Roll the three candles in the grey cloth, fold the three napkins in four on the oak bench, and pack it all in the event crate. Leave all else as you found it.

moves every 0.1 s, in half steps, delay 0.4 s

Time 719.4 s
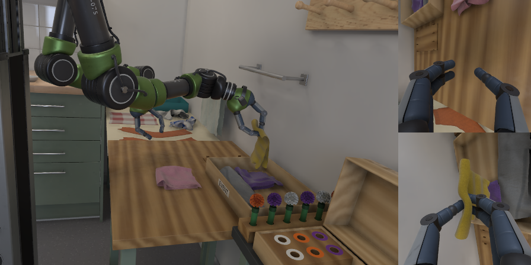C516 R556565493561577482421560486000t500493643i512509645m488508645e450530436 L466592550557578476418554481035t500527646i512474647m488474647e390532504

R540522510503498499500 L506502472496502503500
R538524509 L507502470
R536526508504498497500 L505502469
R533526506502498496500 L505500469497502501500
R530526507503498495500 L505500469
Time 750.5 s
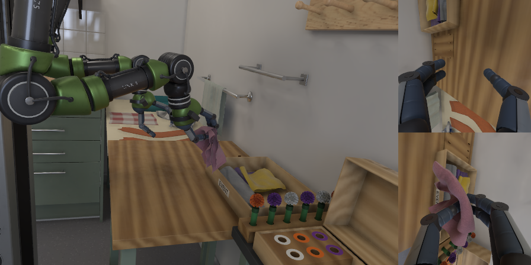C516 R515565474565558549546419535000t500493643i512509645m488509645e417534404 L474580534566575497425564483071t500545646i512457647m488457647e371527507

hold
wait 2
R502498496497498496500 Lt500501500i500499500m500499500
R505496496492494494500 Lt500502500i500497500m500497500
R511494492485492490500
R516490491481488485500 Lt500503500i500496500m500496500
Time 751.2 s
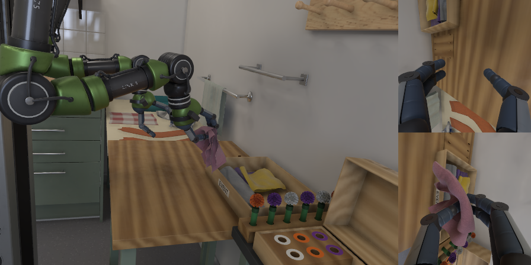C516 R515565474565558549546419535000t500493643i512509645m488509645e417534404 L474580534566575497425564483071t500545646i512457647m488457647e371527507

R523490487475486482500 Lt500503500
R525488486472484480500 Lt500504500i500496500m500497500
R525488486468482479500
R525488486467482480500 Lt500503500i500497500m500497500
R525490486467482480500 Lm500497500
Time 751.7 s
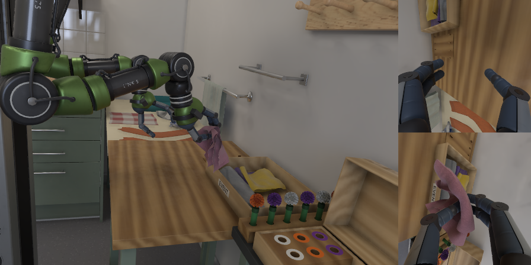C516 R517564472566558548538419545000t500493643i512509645m488509645e418534405 L474580534566575497425564483077t500547646i512453647m488453647e371527507

R525492486468482483500 Lt500503500i500497500m500496500
R525494488468482483500
R524494490467482485500 Lt500503500i500497500m500497500
R524494490465482486500
R522494489465482486500 Lt500503500i500497500m500497500
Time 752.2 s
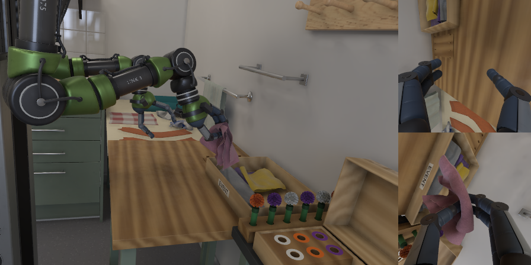C516 R523561469569559543519428567000t500493643i512509645m488509645e421535406 L474580534566575497425564483085t500551646i512450647m488450647e371527507

R521496491466482486500
R521498491465482488500 Lt500503500i500497500m500497500
R521496491465482488500
R521496491464480487500 Lt500503500i500497500m500498500
R520496493464480487500 Lt500502500i500498500
